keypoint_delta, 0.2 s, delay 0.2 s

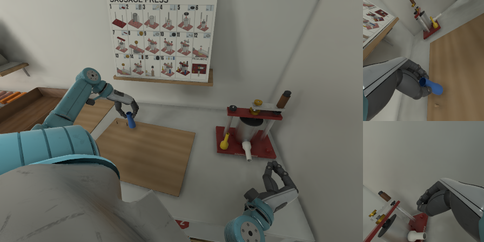R 280 402 237, 21 6 98, 98 1 -21, 0, tips 14 42 123, 22 50 125, 4 50 125. L -253 453 538, 0 100 0, -96 0 -27, 18, tips 15 -31 124, 24 -64 125, 6 -64 125. Base. Head 47 42. Camera 553, 0 67 74, 100 0 0

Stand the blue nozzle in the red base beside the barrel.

R500500500496500501505500499t501502499i500498500m500499499 L512497496515499505486499497t501483495i499509497m500509497 B500500500
